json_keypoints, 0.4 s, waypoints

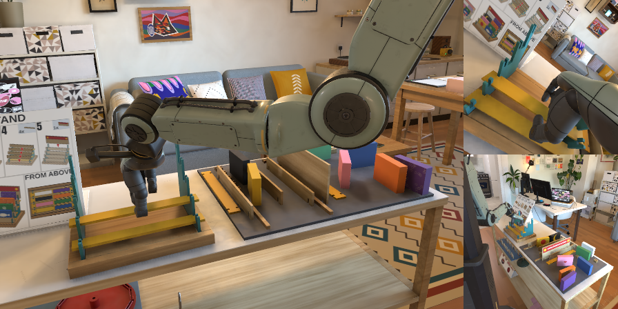R 649 -160 77, 0 4 -100, 56 -83 -3, 22, tips 22 28 129, 22 84 130, 8 53 85, -13 48 77. Base. Camera 277 491 469, 21 -91 -35, -98 -22 -4
{"arm": {"points": [648.9, -165.3, 197.0, 637.5, -142.7, 77.8, 660.9, -177.5, 76.4], "thumb": [22.0, 27.6, 129.1], "index": [22.4, 84.4, 130.5], "middle": [8.2, 53.0, 84.9], "ring": [-13.5, 48.3, 76.7]}, "base": [0.0, 0.0, 0.000]}

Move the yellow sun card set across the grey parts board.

{"arm": {"points": [648.1, -164.8, 220.5, 636.8, -142.2, 101.3, 660.1, -176.9, 99.9], "thumb": [22.1, 27.4, 129.1], "index": [22.2, 84.5, 130.4], "middle": [8.2, 52.8, 89.3], "ring": [-13.5, 48.3, 79.6]}}
